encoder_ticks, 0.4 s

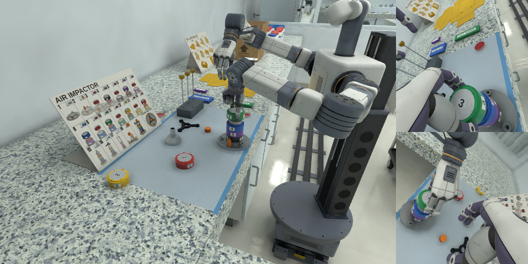R joints 108 20 -79 84 104 -72 2, 539 51 263, 0 -1 -100, 41 91 -1, 63, tips 15 8 124, 24 86 125, 6 86 125, -10 40 66, -22 39 59. L joints 101 57 -89 101 122 -71 -42, 500 183 146, 0 0 -100, -9 100 0, 66, tips 15 -6 125, 24 -87 126, 7 -87 125, -10 -43 56, -22 -42 51. Torso joints 548. Base. Camera 589 1097 567, 6 -87 -49, -100 -7 0
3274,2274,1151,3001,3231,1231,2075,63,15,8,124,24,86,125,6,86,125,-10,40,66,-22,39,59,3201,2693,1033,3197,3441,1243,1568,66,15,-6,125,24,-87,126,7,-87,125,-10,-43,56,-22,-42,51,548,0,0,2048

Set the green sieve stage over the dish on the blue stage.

3274,2274,1151,3001,3230,1231,2075,63,15,8,124,24,86,125,6,86,125,-10,40,66,-22,39,59,3182,2700,1030,3211,3428,1261,1565,52,15,-23,124,23,-78,126,7,-77,124,-11,-43,56,-21,-42,51,548,0,0,2048
